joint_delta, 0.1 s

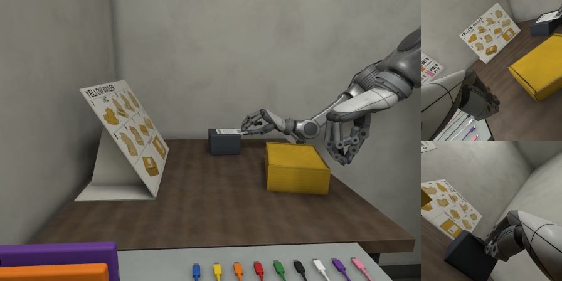R joints 29 30 -51 48 -103 -45 154, 774 -256 82, 88 -5 -47, 47 8 88, 0, tips 17 41 135, 27 57 136, 7 56 136, -11 43 69. L joints 43 58 -75 119 18 -66 83, 581 211 135, 0 0 -100, -100 6 0, 0, tips 17 -43 134, 26 -53 135, 6 -53 135, -11 -44 65. Torso joints 857. Base. Camera 799 795 315, 10 -96 -26, -99 -10 1

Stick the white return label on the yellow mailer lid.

R496505505517507507486500t502522491i497488495m499488493r500500497 Lt501497499i501497500m500500500r500500500 B500500500
